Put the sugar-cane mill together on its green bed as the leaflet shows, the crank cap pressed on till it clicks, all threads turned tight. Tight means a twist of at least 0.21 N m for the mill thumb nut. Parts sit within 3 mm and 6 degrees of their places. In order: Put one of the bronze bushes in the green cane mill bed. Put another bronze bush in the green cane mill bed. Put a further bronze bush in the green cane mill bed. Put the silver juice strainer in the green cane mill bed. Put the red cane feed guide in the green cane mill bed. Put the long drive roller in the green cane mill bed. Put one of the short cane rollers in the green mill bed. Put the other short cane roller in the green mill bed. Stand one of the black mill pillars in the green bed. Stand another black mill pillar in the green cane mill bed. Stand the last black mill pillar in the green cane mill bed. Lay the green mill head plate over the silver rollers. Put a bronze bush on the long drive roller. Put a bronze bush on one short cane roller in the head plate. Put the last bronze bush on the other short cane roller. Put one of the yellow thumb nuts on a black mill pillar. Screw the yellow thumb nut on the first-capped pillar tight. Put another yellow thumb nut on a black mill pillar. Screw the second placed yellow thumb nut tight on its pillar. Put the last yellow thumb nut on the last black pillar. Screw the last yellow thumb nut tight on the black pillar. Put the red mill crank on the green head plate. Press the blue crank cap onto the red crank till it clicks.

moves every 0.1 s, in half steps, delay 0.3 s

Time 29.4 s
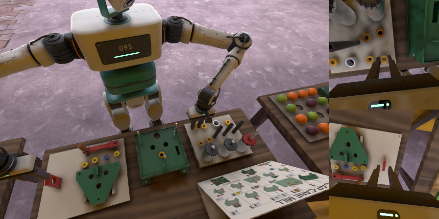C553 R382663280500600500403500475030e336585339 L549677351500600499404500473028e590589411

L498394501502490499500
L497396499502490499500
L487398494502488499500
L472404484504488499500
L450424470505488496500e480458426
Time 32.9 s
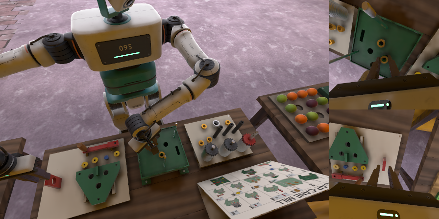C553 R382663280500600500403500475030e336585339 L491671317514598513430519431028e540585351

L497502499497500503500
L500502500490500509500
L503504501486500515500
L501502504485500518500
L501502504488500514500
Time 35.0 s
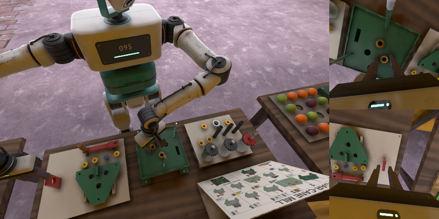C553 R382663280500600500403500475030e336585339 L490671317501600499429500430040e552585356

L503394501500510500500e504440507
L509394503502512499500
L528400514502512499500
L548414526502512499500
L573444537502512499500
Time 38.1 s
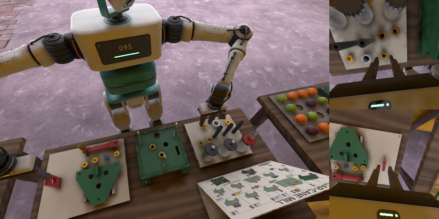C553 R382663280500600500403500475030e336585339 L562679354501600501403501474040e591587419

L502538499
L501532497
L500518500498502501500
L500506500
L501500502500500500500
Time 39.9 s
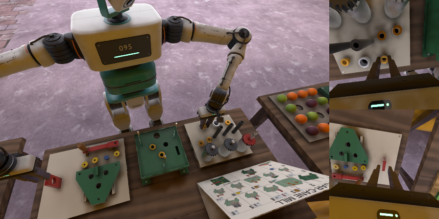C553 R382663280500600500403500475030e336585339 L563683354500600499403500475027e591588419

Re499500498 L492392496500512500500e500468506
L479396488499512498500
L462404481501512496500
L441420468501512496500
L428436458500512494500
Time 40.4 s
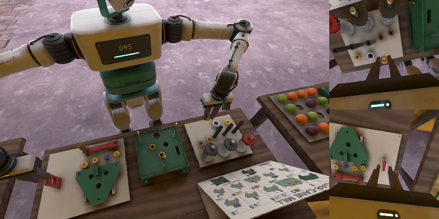C553 R382663280500600500403500475030e336585339 L561654353501600498401501486027e591581422

L418450453499512492500e476462400
L413458451498512492500
L413462451498510492500
L411462451498510494500
L412462449498512494500
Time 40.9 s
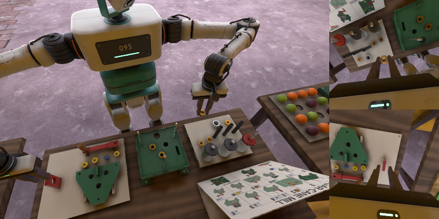C553 R382663280500600500403500475030e336585339 L543638343507600498400507496027e586572399

L411464451499512492500e431464411
L410476449499512492500e422466416
L413496451498514492500
L433538461498516494500
L456578474501516496500
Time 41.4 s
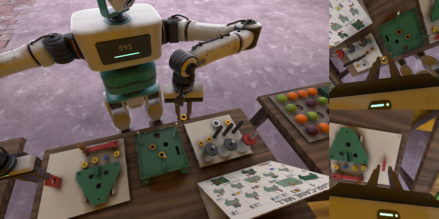C553 R382663280500600500403500475030e336585339 L519628330515599496401515506027e569563373

L479602488501514497500
L494608496500512500500
L502608499501512502500e502550493
L503604501501510502500
L500580500500506500500
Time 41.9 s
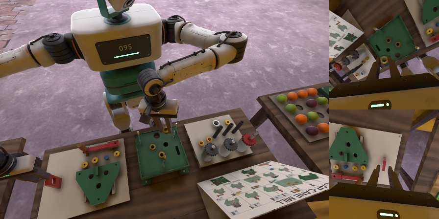C553 R382663280500600500403500475030e336585339 L506647322519598495404520521027e558572361

L500552500500504500500
L500526500
L500512500
hold
hold
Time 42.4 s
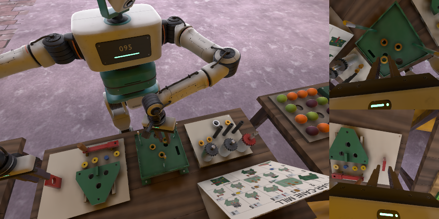C553 R382663280500600500403500475030e336585339 L506666322518598495405519526027e558581360

hold
L504514499
L505528496
L503524497
L499512498
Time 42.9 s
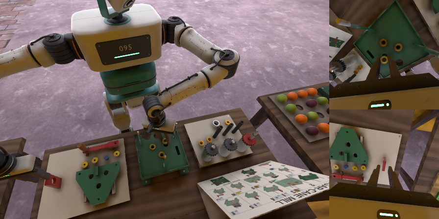C553 R382663280500600500403500475030e336585339 L506668322518598495405519526027e558582360

hold
L497502503
L496502501501500502500
L496502501502500506500
L500502500504500513500
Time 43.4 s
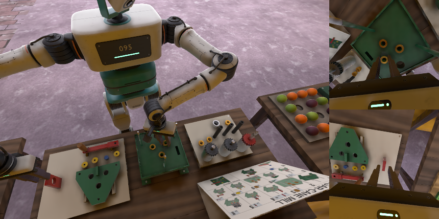C553 R382663280500600500403500475030e336585339 L506671321518598495405519526027e557584359

L502504499504500520500
L502504499505500522500
L502502499506500519500
L502500499504500511500
L502500499
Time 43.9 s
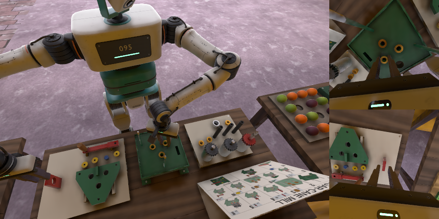C553 R382663280500600500403500475030e336585339 L506672321503600499404504527027e563587364

hold
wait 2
L500506500
L500510500500500500513
L500508500
hold
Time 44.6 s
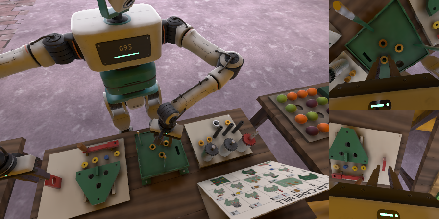C553 R382663280500600500403500475030e336585339 L507673321500600500404500527027e565588365

hold
hold
hold
L500498500
L500480500500498500500e499480498
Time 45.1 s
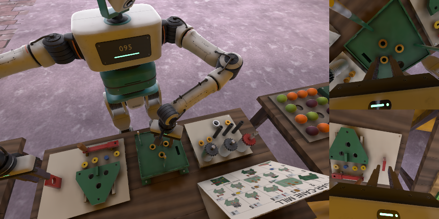C553 R382663280500600500403500475030e336585339 L506674321500600500404500527040e565589365

L500456500e505470503
L500428500500494500500e508464504
L500406500500492500500e506452506
L500396500500490500500
L500394500502490499500
L503392501502490499500
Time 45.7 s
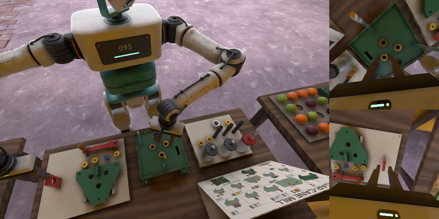C553 R382663280500600500403500475030e336584339 L507659321500600499403500523040e566580366

L510396505500488500500
L538416519500486500500e524458534
L565444533502486499511e543472554
L582482541502486499500e555496566
L590514544502488499500e557514572
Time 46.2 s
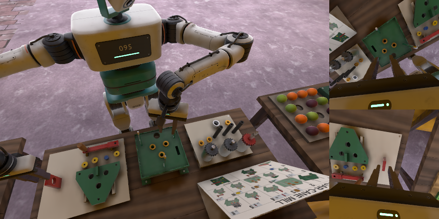C553 R382663280500600500403500475030e336585339 L508633322500600499401500513040e569567371

L593530546502490499500e557524580
L593534546502490499500e550524583
L593534546502490499500
L593534546502490499500
L591534546500490500500
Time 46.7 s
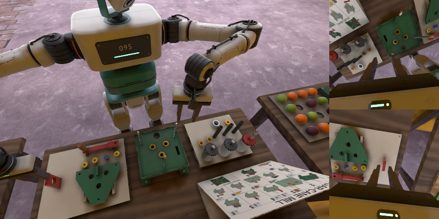C553 R382663280500600500403500475030e336585339 L532633334500600499400500501051e584570392

L591532546500488500500
L593532546501488497500
L592534544501490497500
L590538544502490499500
L586544544502490499500
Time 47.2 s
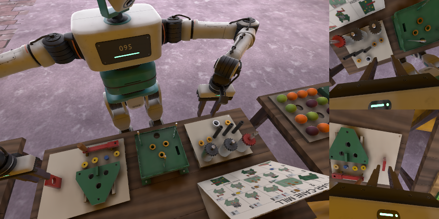C553 R382663280500600500403500475030e336585339 L559643348500600500400500490051e591578416

L570564534499488498500
L550584524499488498500
L527596512499488498500e501512504
L508598504499490498500e501510489
L500578500499494498500
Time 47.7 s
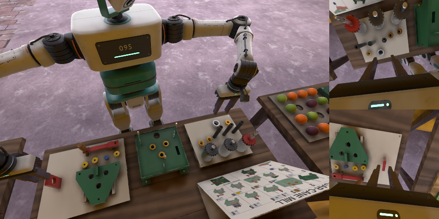C553 R382663280500600500403500475030e336585339 L578656357500600500402500481051e591583432

L500554500500496500500
L500528500
hold
hold
hold
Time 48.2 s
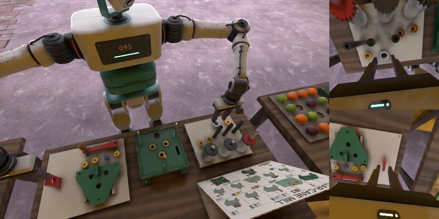C553 R382663280500600500403500475030e336584339 L581677359500600501403500474051e591586429

L499514498
L499530498
L500536500
L500532500498502501500
L498520501
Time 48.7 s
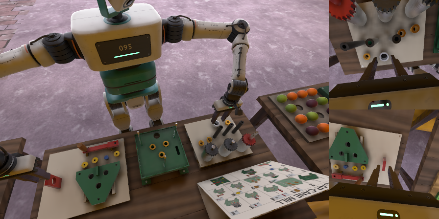C553 R382663280500600500403500475030e336584339 L581680358500600500403500474051e591587428

hold
hold
L501498497499500498460
L502500499499500498460
L500500500500500500460
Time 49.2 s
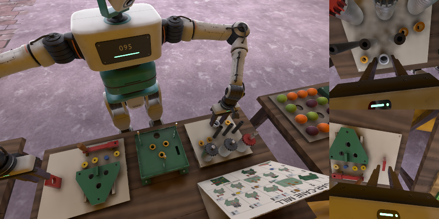C553 R382663280500600500403500475030e336584339 L580685358500600500403500475051e591588427

hold
L500500500500500500460
L500500500500500500490
L500500500500500500490
L500500500500500500490
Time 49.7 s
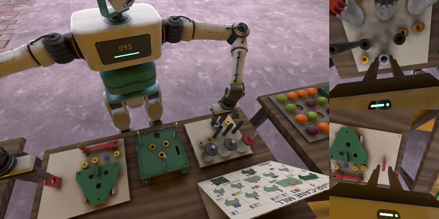C553 R382663280500600500403500475030e336584339 L581685358500600500403500475037e591588427

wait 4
L500480500
L495458497
L475436493
L452426488498500501500
L429440481497500499500
L410464475497500499500e503490457
L400482471496500499500e500490441
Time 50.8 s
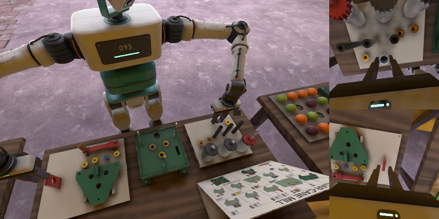C553 R382663280500600500403500475030e336584339 L577675357501600499403500475037e591585429

L396488471496500499500
L397490473496500501500
L397488473494500502500
L396488471494500500500
L396488471494500500500e472500406
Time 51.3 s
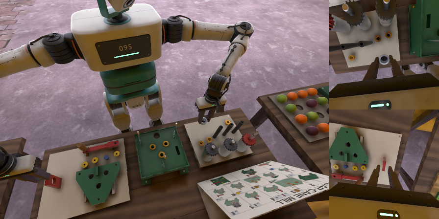C553 R382663280500600500403500475030e336585339 L551667350503600495403501475037e591584412

L396488471494500500500e465494404
L398488470
L398490472496500499500
L397490473494500500500
L397490473494500500500
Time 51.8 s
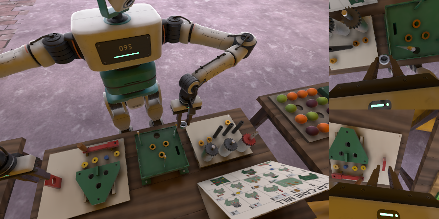C553 R382663280500600500403500475030e336585339 L523663342503599490403501475037e582584386

L405494474496500499500e431496423
L438510482496500501500
L470522491
L491522497
L497512499
